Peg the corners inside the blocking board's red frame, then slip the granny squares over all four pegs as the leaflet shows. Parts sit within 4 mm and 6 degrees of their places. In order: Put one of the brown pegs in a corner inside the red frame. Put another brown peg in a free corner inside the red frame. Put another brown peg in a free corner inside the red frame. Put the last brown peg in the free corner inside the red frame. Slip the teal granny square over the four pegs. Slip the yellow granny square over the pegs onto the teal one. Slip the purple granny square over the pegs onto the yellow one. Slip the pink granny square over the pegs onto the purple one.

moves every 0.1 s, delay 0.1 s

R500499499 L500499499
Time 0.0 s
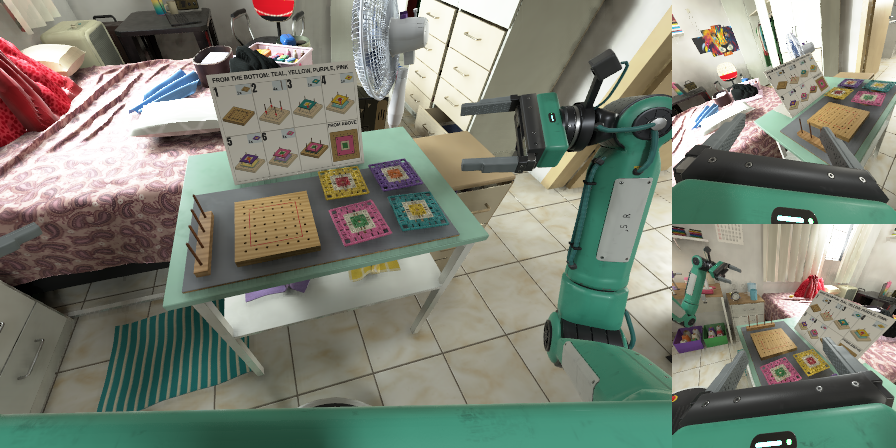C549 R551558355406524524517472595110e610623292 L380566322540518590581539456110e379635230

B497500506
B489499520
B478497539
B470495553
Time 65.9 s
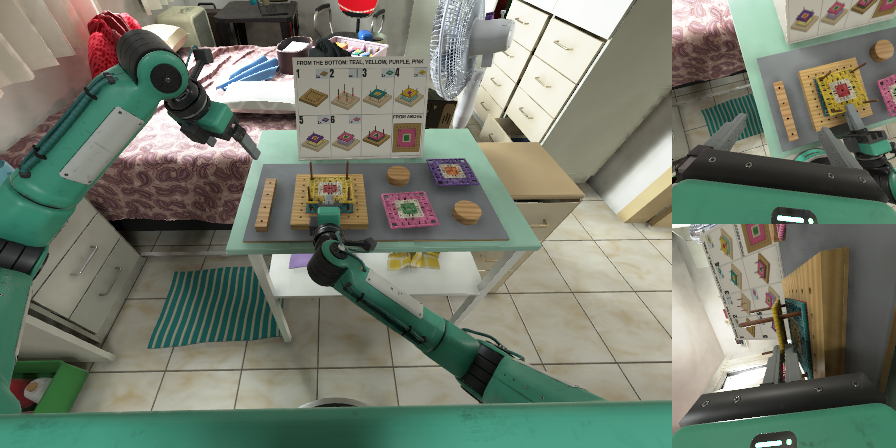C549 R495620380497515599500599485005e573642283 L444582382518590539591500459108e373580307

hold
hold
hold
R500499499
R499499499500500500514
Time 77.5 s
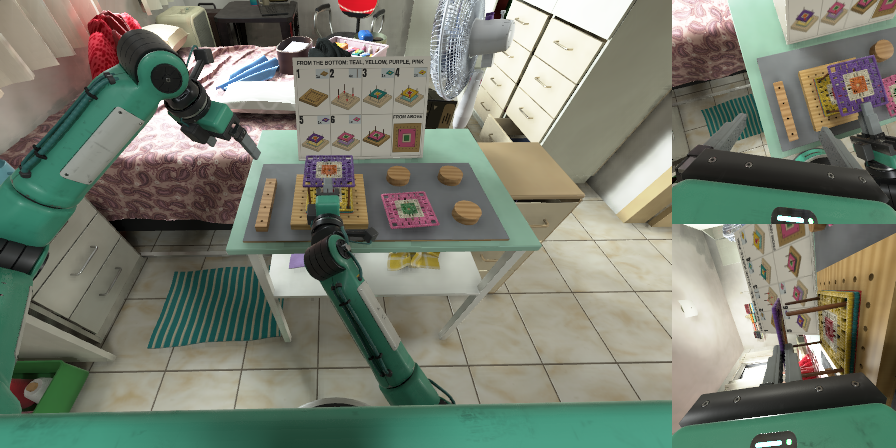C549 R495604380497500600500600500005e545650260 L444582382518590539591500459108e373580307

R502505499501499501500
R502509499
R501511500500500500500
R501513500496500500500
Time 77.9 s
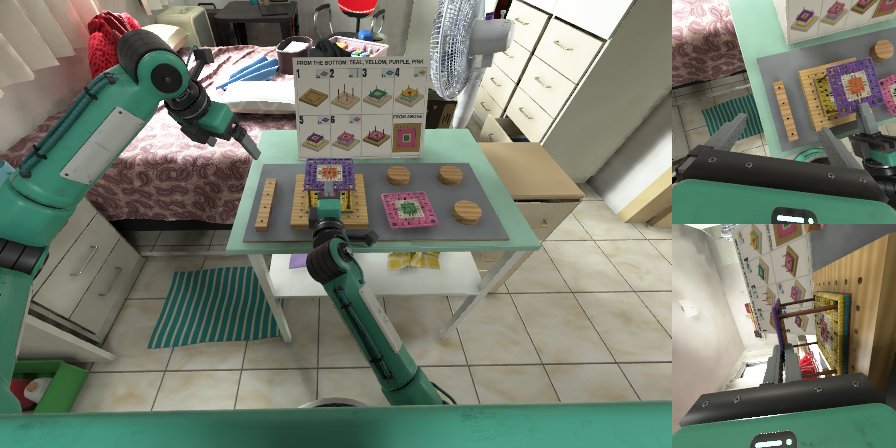C549 R495607380497499600499600501005e547650259 L444582382518590539591500459108e373580307

R501515500491500500500
R501517500489500500500
R501517500490500500500
R501516499493500500500
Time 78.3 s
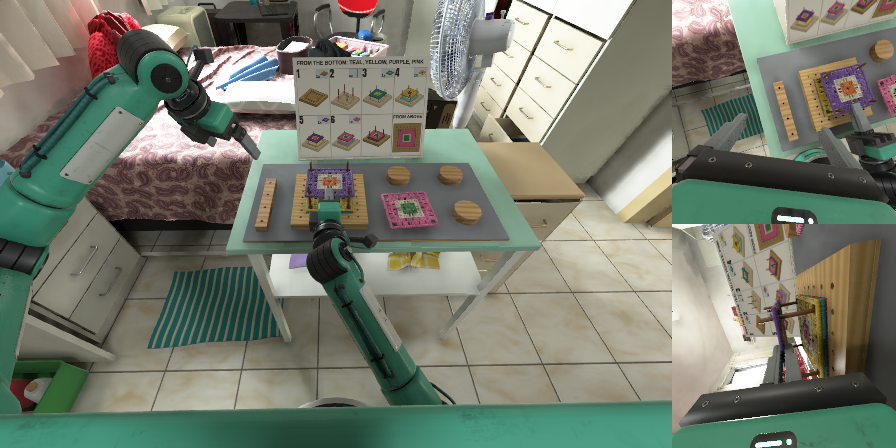C549 R495614380497511599499599489005e546650259 L444582382518590539591500459108e373580307

R501514499
R500509499
hold
R501500499
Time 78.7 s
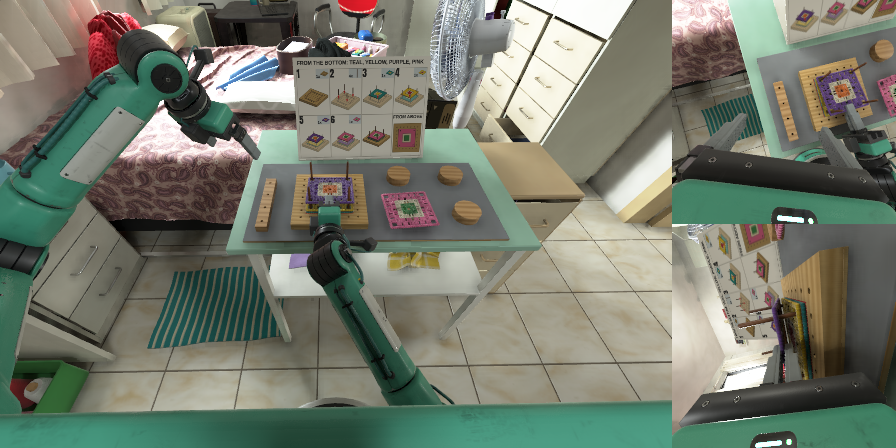C549 R495619381497515599499599485005e546650258 L444582382518590539591500459108e373580307

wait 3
R501499499501500500514
hold
R500499499500500500500
hold
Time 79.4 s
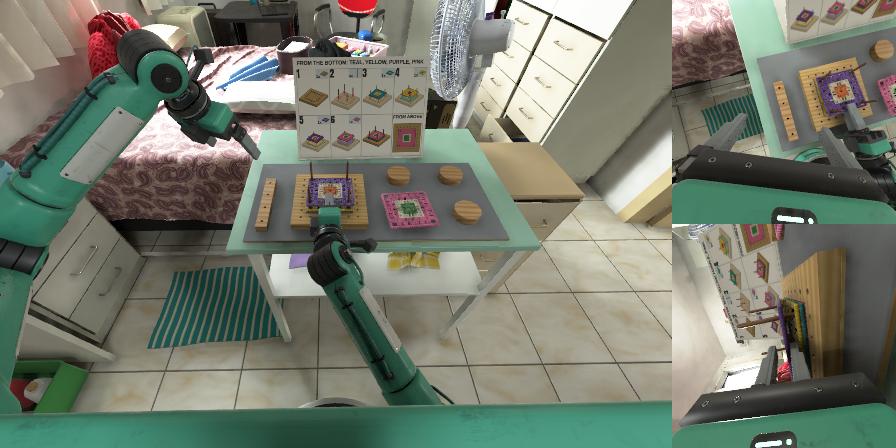C549 R495620381497515599500599485019e547650258 L444582382518590539591500459108e373580307

R501498500496500500500
R502497501490500500500
R501496501485500500504e493493521
R500498501482500499500e497491530
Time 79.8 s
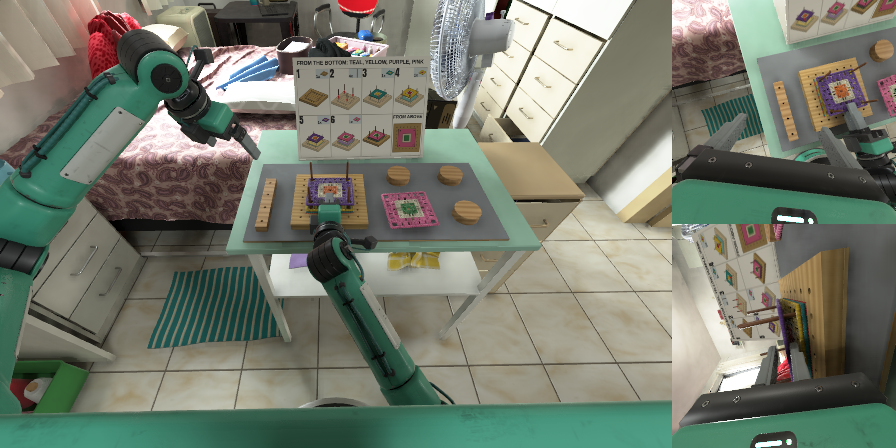C549 R495619381497521598500598479019e545650260 L444582382518590539591500459108e373580308

R501500500481500499500e502490534
R501501499481500500500e503489535
R501500497484500500500e500490529
R501500495487500500500
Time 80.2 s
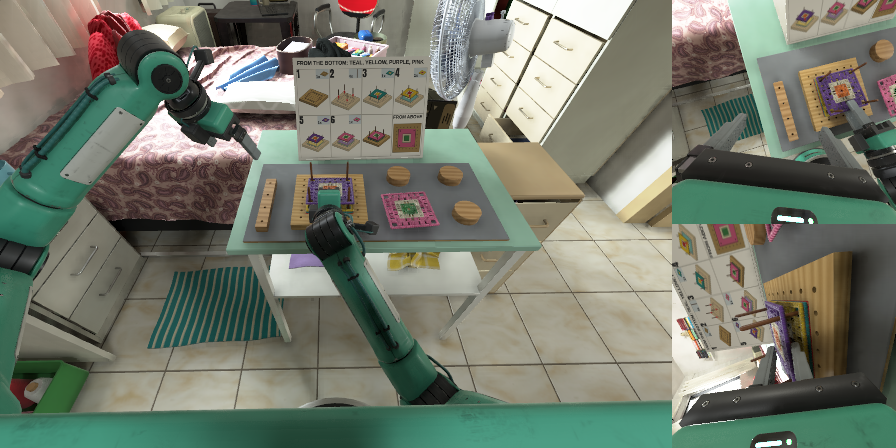C549 R495619381497546589500589454023e545646272 L444583382518590539591500459108e373580307

R501499490491500500500e498496509
R501499485495500500500e504499503
R502499481e506502497
R502498479
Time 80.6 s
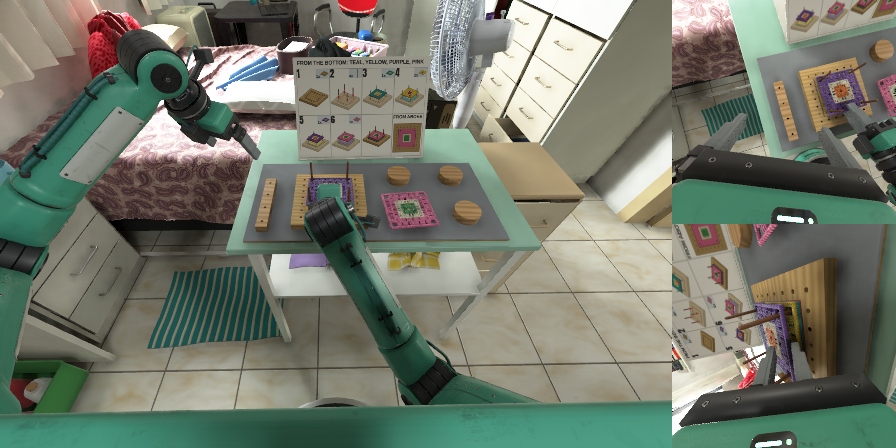C549 R495619377497557582501582443023e545644277 L444582382518590539591500459108e373580307

R511493481
R527487489
R542484495
R547485496
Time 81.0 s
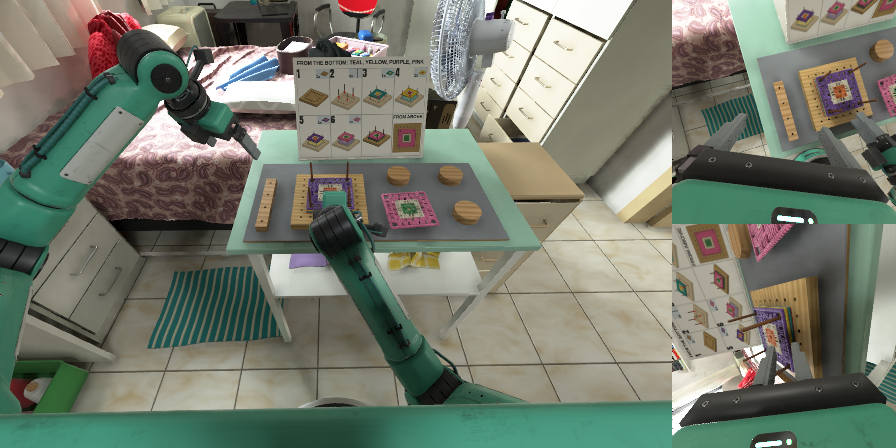C549 R500617371497558582501582442023e549646274 L444582382518590539591500459108e373580308

R547489494501499500505
R547494493502498500500
R547499492503498500500e537506482
R547503490504497500500e539506476
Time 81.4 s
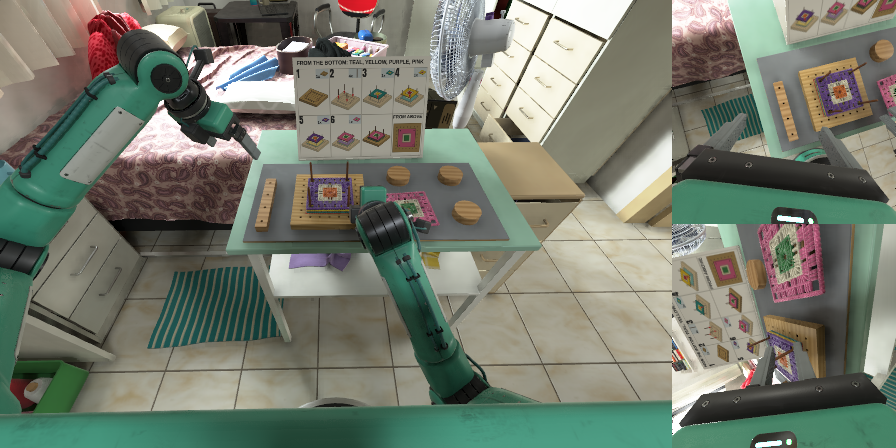C549 R519613369496557582502582443028e562648272 L444582382518590539591500459108e373580307

R547506489504497501500e543505472
R547506489504497501500e545502470
R542505491504497500505e540499472
R534504492503498500500e533497476
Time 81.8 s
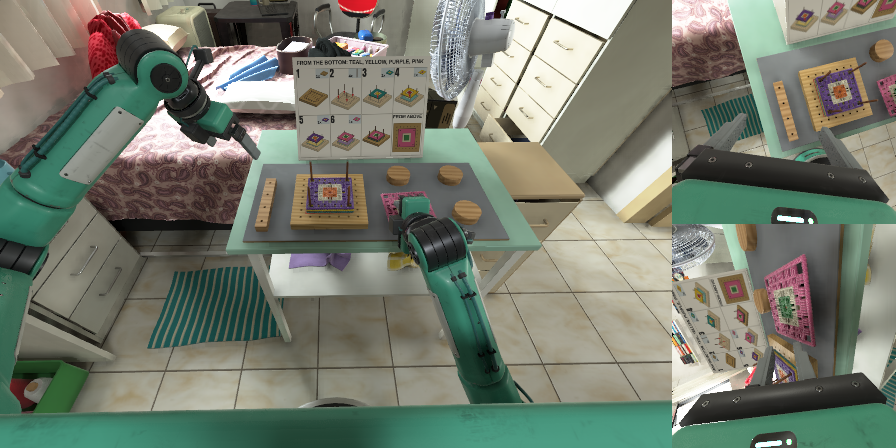C549 R538614365491552585503585448028e579650261 L444582382518590539591500459108e373580307

R523503494502499500500e522497484
R513501496501499500497e512498491
R506501498
hold
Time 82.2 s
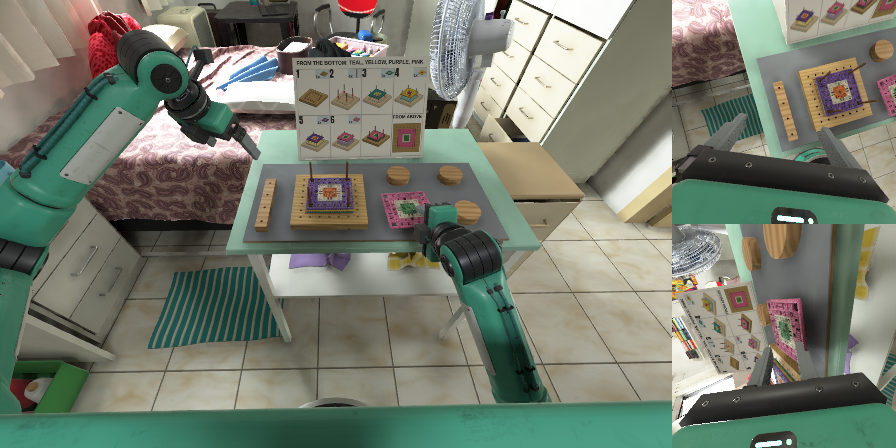C549 R549616363489549586505587451030e589649253 L444582382518590539591500459108e373580308

hold
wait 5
R500499500
hold
hold
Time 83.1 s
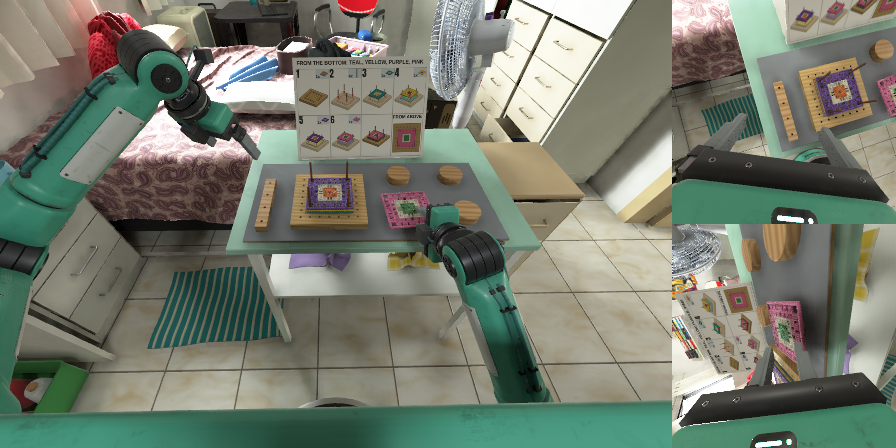C549 R549616363489549586505587451030e590649253 L444582382518590539591500459108e373580308

hold
R499517498502500500500
R498532499504501500500
R498529508
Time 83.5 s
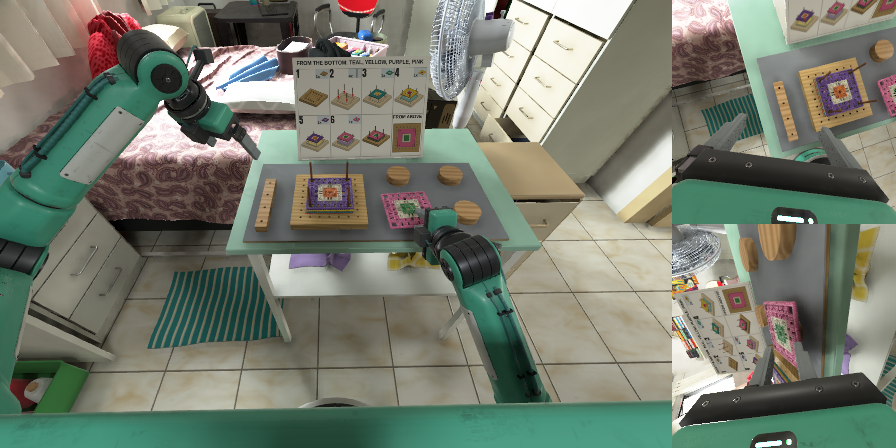C549 R549621363489548587505588452030e590649251 L444582382518590539591500459108e373580307

R498513517
R498503516
R499501507
hold
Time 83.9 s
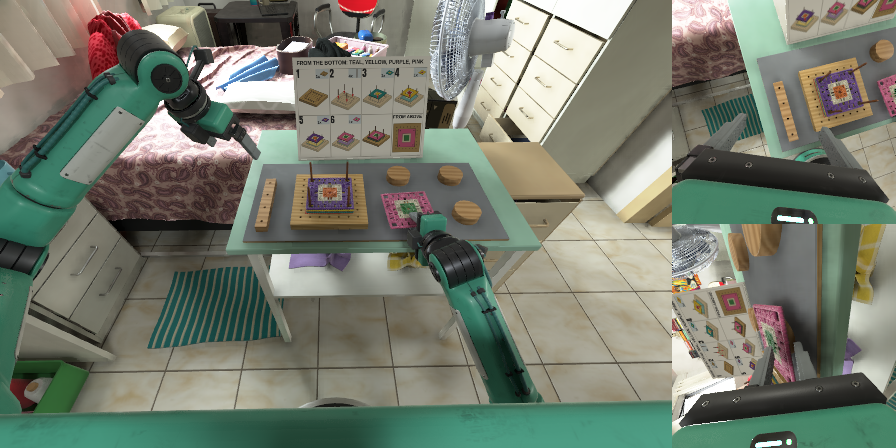C549 R548627368490547588505588454030e589649248 L444582382518590539591500459108e373580307

hold
R501499499500500500470
hold
hold
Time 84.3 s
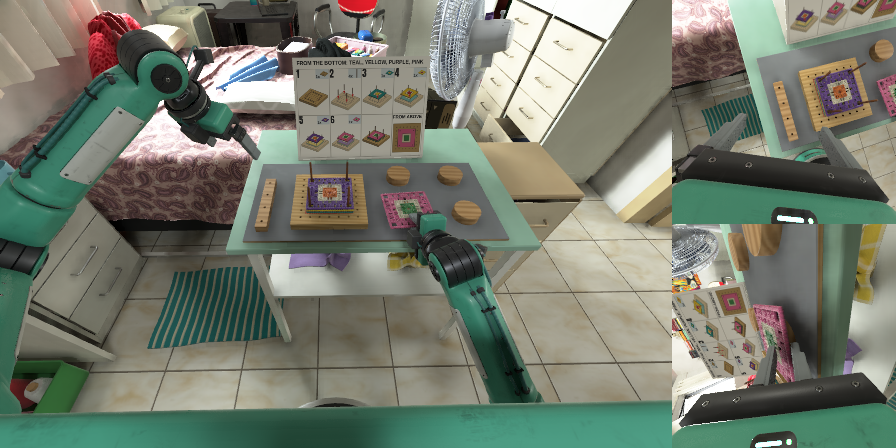C549 R548626368490546588505589454015e589649249 L444582382518590539591500459108e373580308

hold
hold
hold
hold
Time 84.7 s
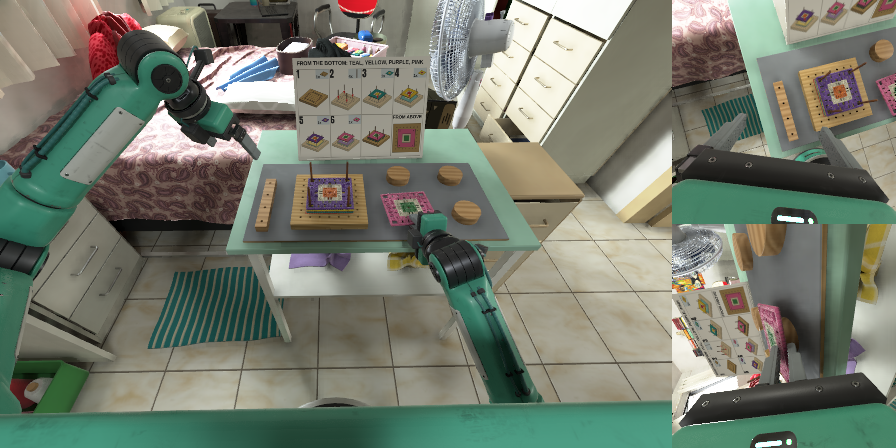C549 R548625369490544589505590456012e589649249 L444582382518590539591500459108e373580308

Re512496508
Re522492511
R500503500e525490512
R500500500501500500500e516493504
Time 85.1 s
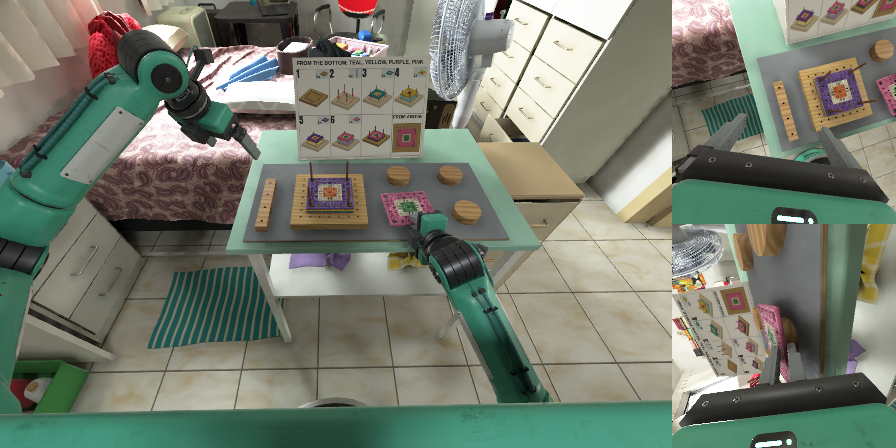C549 R548625369490544589504590456012e593648250 L444582382518590539591500459108e373580308

R500495500506500500500e506499495
R500490499511500501500
R500485498514500502500
R498477495515500502500
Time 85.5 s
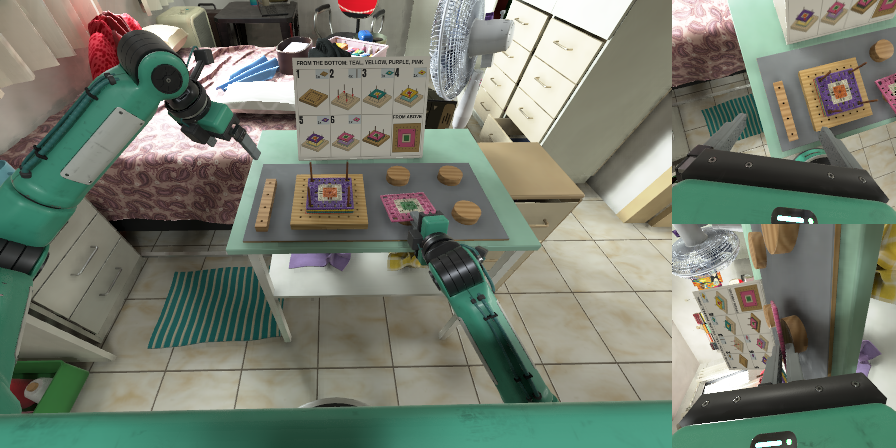C549 R548621369490531594504595469006e597647248 L444582382518590539591500459108e373580308

R495466492516500502500
R489458493517500502500
R481458495516501501500
R469469502511503501500
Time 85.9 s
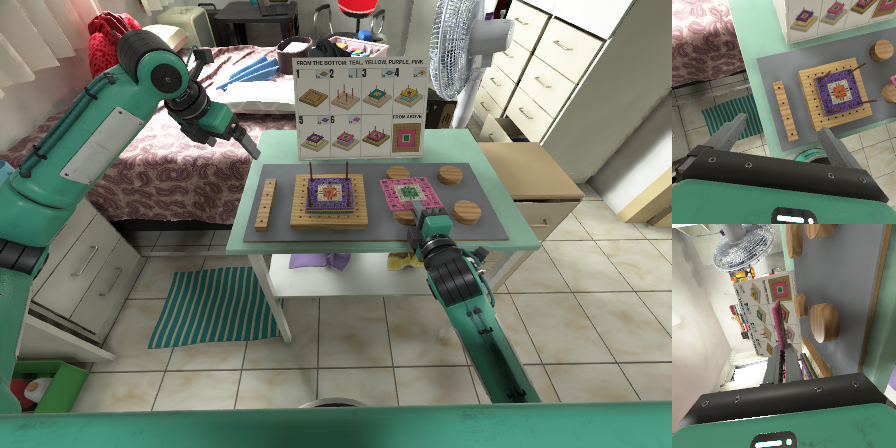C549 R545608367489509599501600491005e592649242 L444582382518590539591500459108e373580308

R458483509506504501500e438511513
R453493514503504500500e433508514
R452497514502503500500
R451500514501503500500
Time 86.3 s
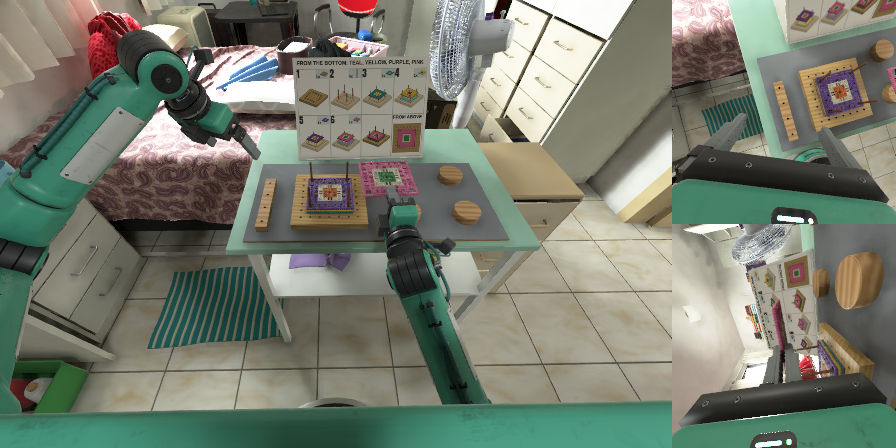C549 R528601371495500600500600500005e569653247 L444582382518590539591500459108e373580308

R451502513
R451503513501501500500
R453505512e471493516
R459505510e490495522
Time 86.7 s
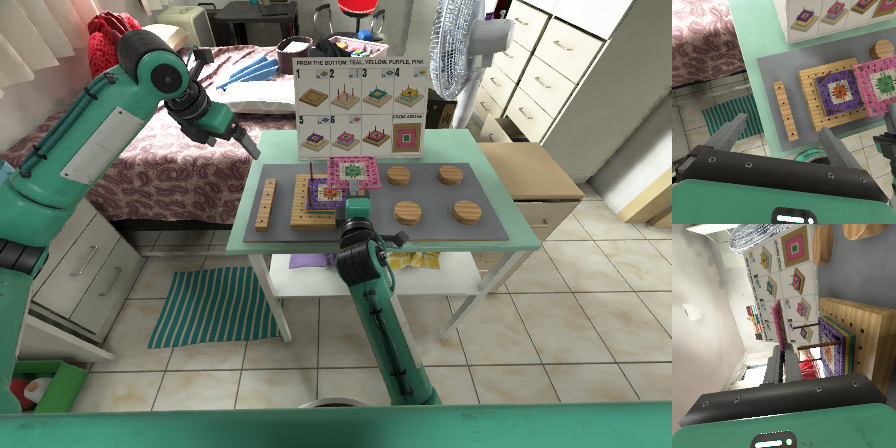C549 R507602377498499600500600501005e547652250 L444582382518590539591500459108e373580308

R470504507e501496524
R482502504e504497519
R491500502e506498513
R497500500e505499508
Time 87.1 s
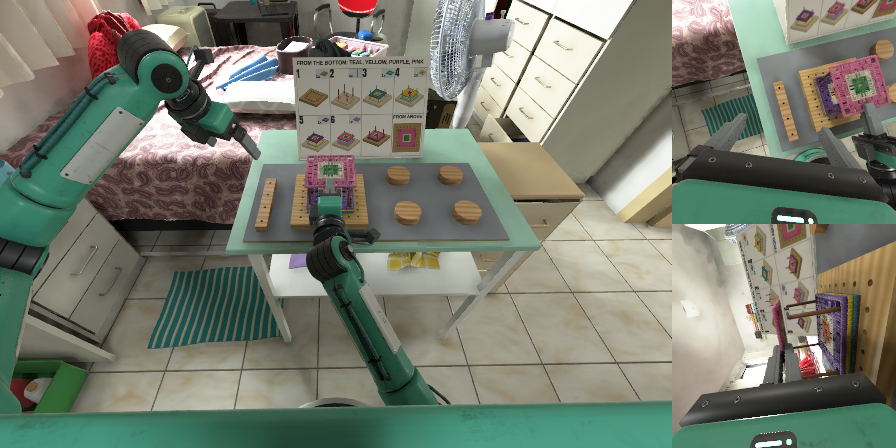C549 R496604380498499600500600501005e544650258 L444582382518590539591500459108e373580307

hold
hold
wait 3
R502499499
hold
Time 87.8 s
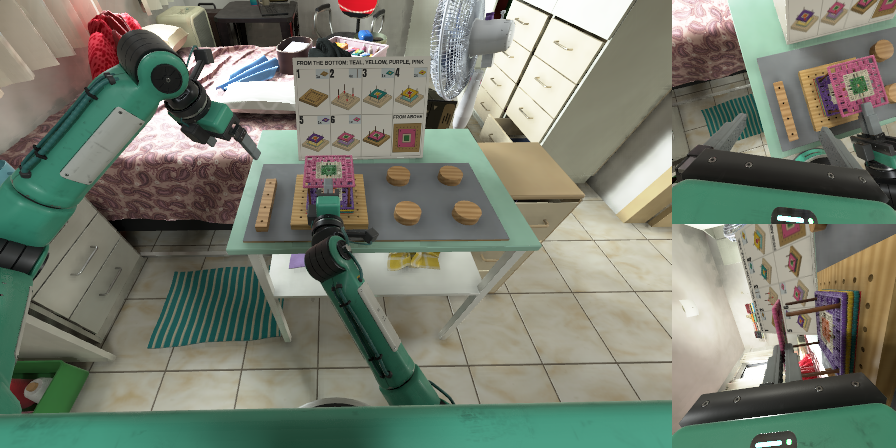C549 R495604380497499600500600501005e545650260 L444582382518590539591500459108e373580307

hold
hold
R501501500
R502504501499501501500
R502508500
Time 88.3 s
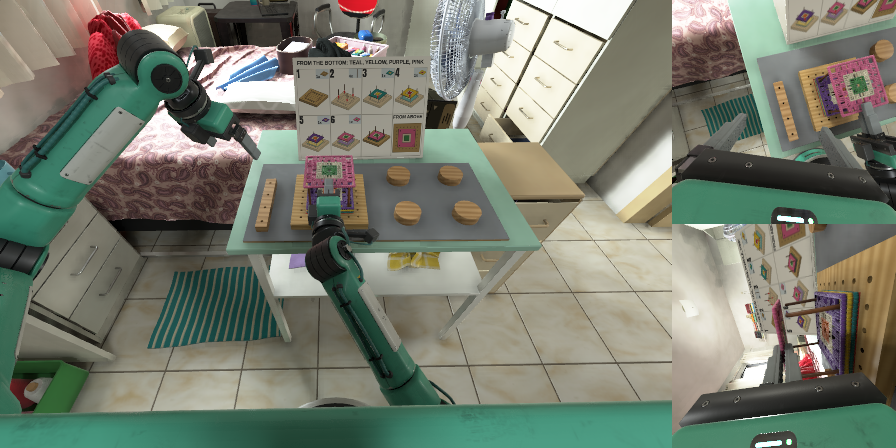C549 R495605380497499600500600501005e546650260 L444582382518590539591500459108e373580307

R501511499
R501513499496500500500
R501513500492500500500
R500513500489500500500
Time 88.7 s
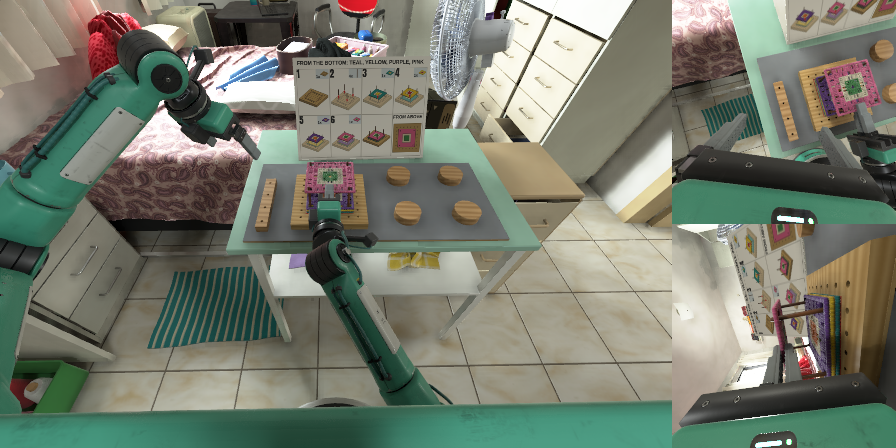C549 R496610380498504600499600496005e545650258 L444582382518590539591500459108e373580307

R500513500490500500500
R501513499494500500500
R501513499
R501509499499500500500
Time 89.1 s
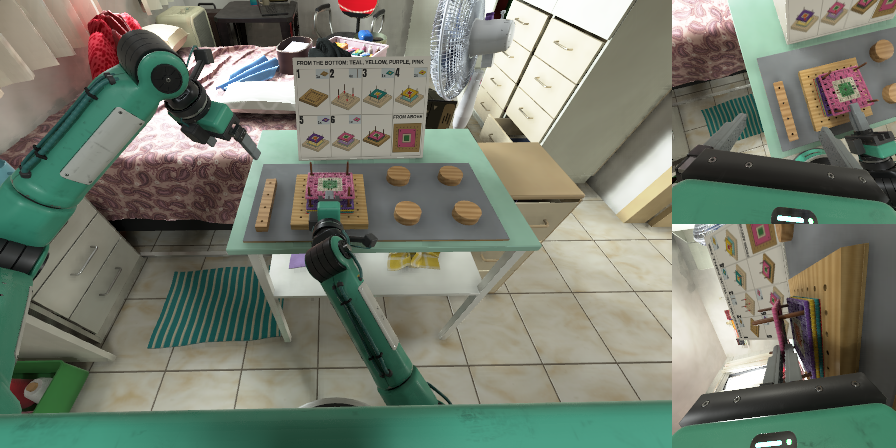C549 R495616380498515599499599485005e544650259 L444582382518590539591500459108e373580307

R501504499
hold
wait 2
R500499499
R499499499500500500514
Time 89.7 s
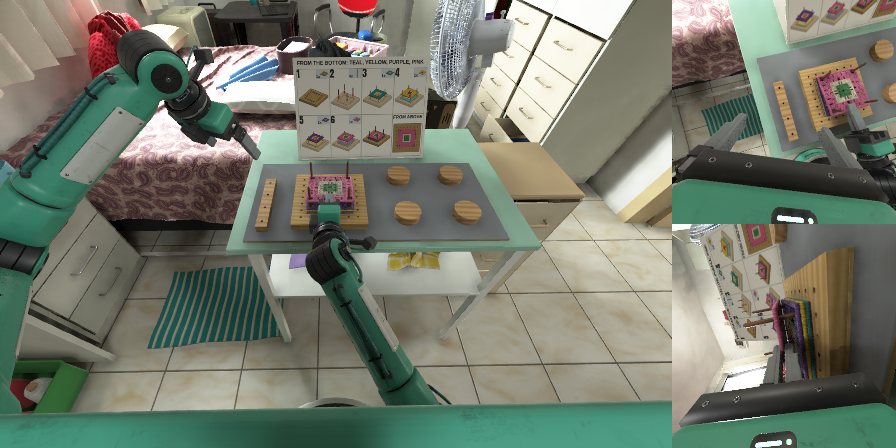C549 R495618381498516599499599484005e545650258 L444582382518590539591500459108e373580307

hold
hold
R500499500
hold
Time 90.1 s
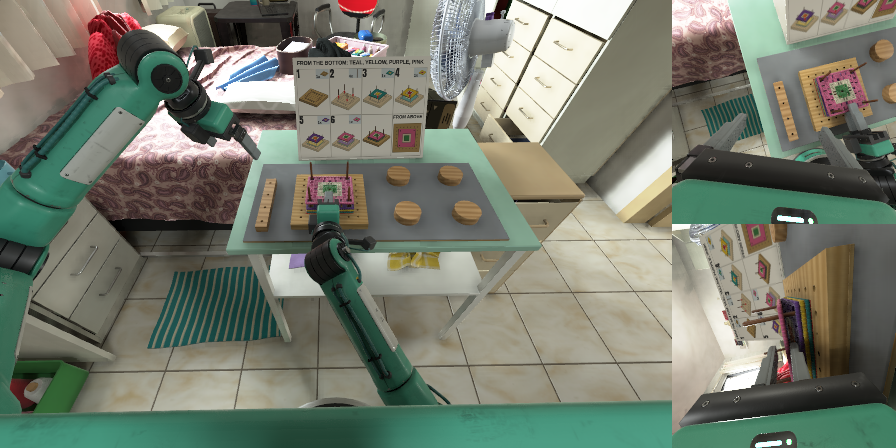C549 R495618380498516599499599484019e544650258 L444582382518590539591500459108e373580307

R501497500494500500500e504497514
R501496501487500500504e505495526
R501497501483500500500e498492530
R501500501481500500500e496491530
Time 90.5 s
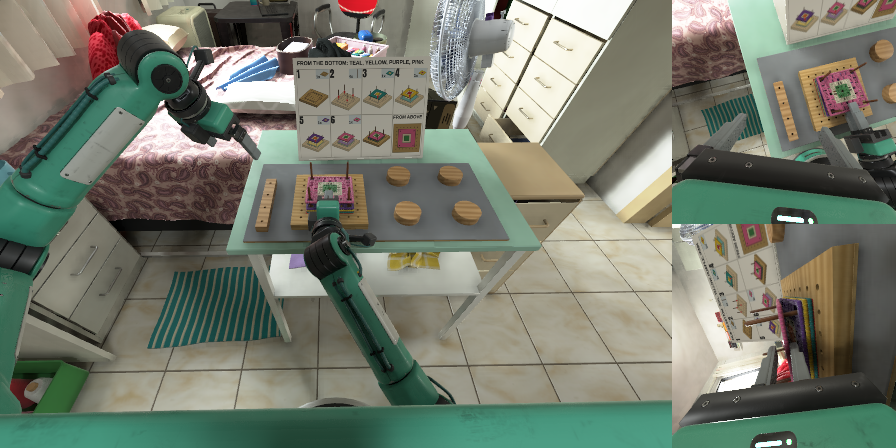C549 R495617381498524597500597476023e545649263 L444582382518590539591500459108e373580308

R501500499481500500500e498488533
R501500498482500500500e501487533
R501500496485500500500e501489526
R501499493489500500500e501493517
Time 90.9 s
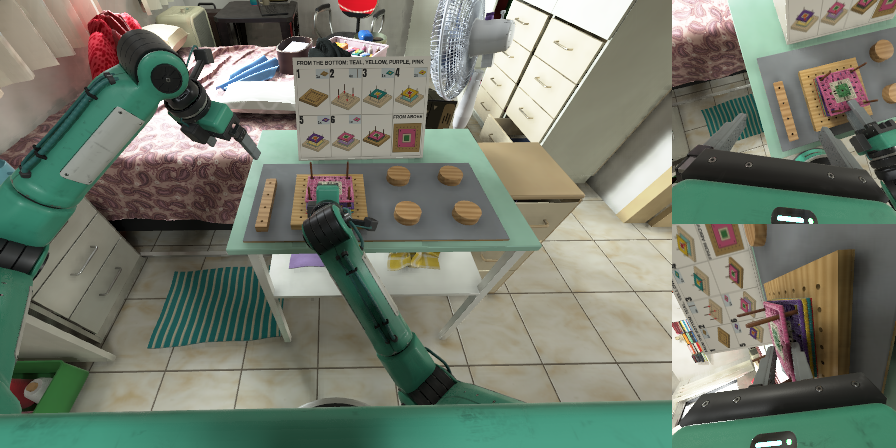C549 R495618381498549587500587451023e545645275 L444582382518590539591500459108e373580307

R501500488493500500500
R501499483
R501498479499500500500
R503495478499500500513
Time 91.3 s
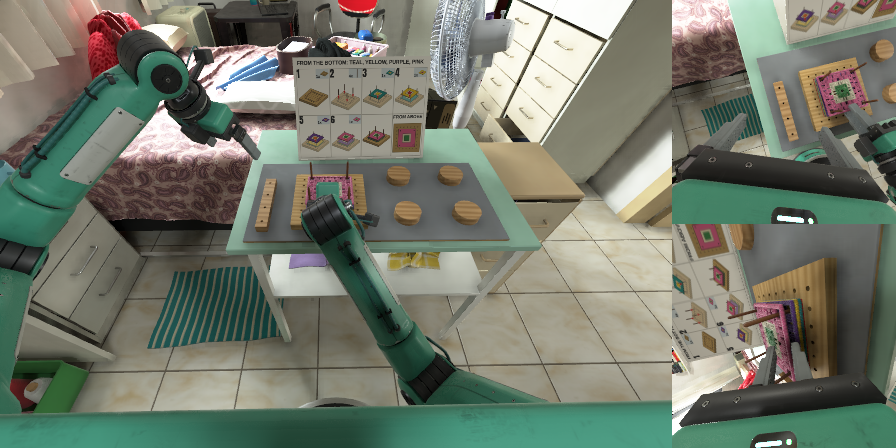C549 R495618377498558581500581442023e545644278 L444582382518590539591500459108e373580307

R513485482
R524473486500500500517
R530468488
R532468489500500500522
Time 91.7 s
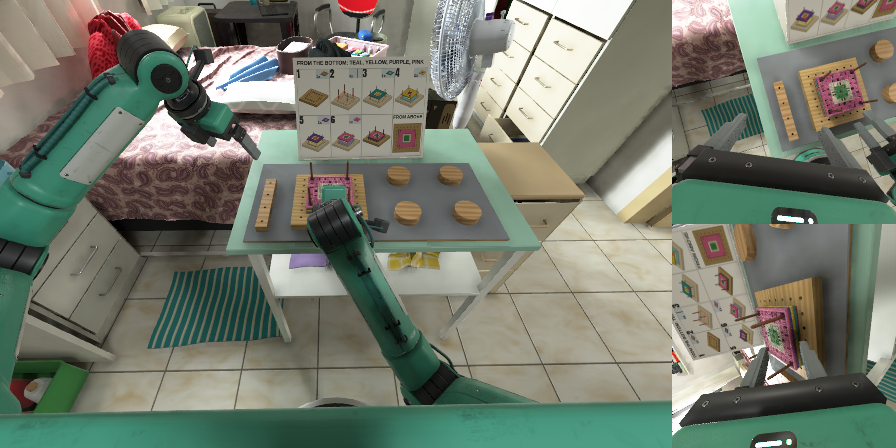C549 R500612369498559581500581441050e547645276 L444582382518590539591500459108e373580307

R535472491
R539476493500501500524
R541479494
R541481496500500500515
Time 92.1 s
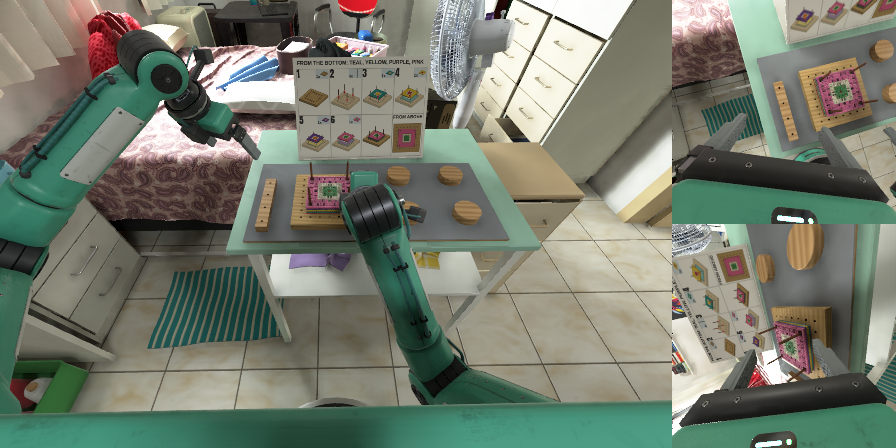C549 R514601365498559581500581441093e551644280 L444582382518590539591500459108e373580307

R535485497
R527489497e509499504
R516493498
R508496498
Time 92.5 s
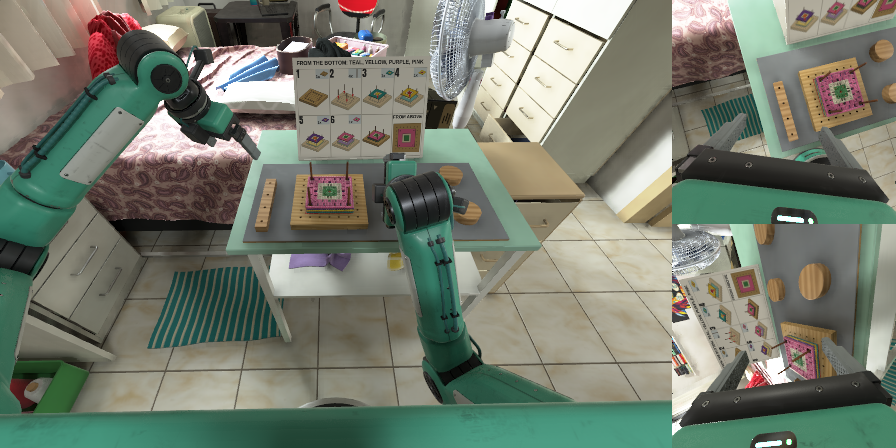C549 R528595364498559581501581441108e557643283 L444582382518590539591500459108e373580307

R504498499
hold
hold
hold
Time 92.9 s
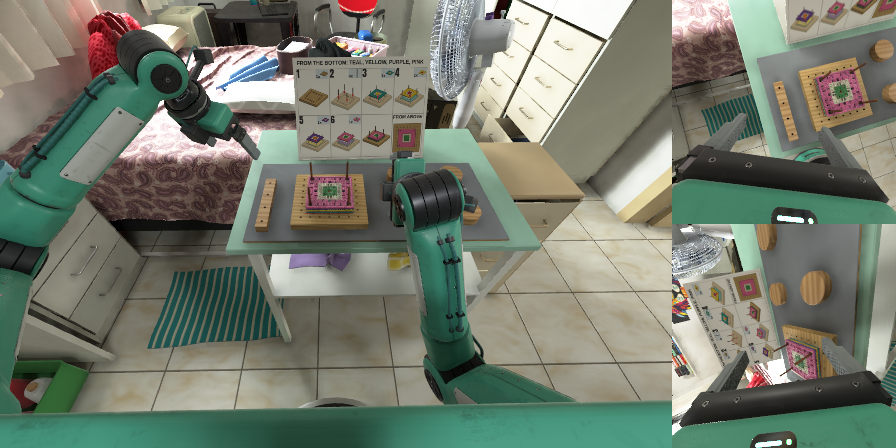C549 R530594364498559581501581441108e558643284 L444582382518590539591500459108e373580307

hold
hold
hold
hold
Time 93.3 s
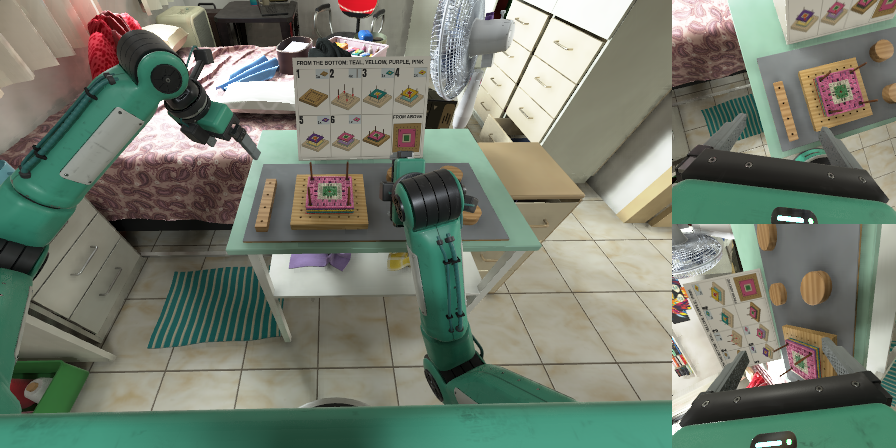C549 R530594364498559581501581441108e558643284 L444582382518590539591500459108e373580307

hold
hold
hold
hold
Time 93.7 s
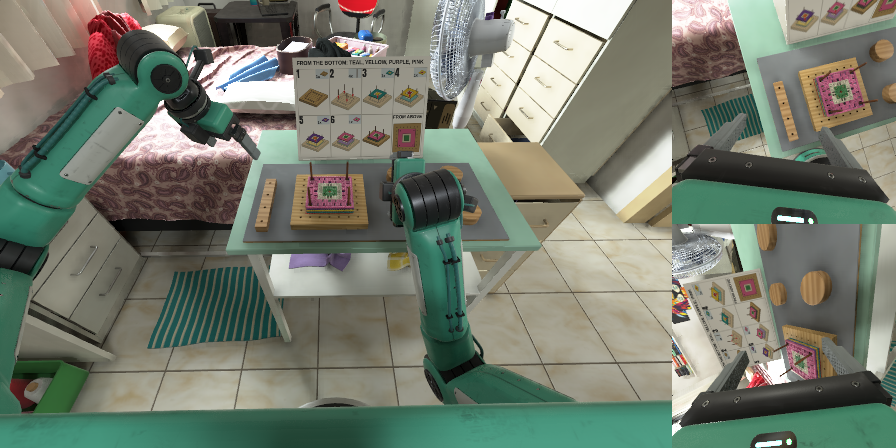C549 R530594364498559581501581441108e558643284 L444582382518590539591500459108e373580307

done
